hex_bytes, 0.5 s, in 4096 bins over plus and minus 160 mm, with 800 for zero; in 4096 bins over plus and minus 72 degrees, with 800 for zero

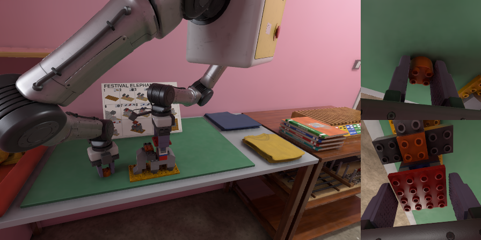R -59 334 611, 0 100 0, -31 0 95, 71. L -265 454 567, 0 100 0, 81 0 59, 30. Base. Camera 486, 2 38 92, 100 -4 0

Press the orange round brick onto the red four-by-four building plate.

7868406B58008008003EF7D485A68780080080FFFF800800800
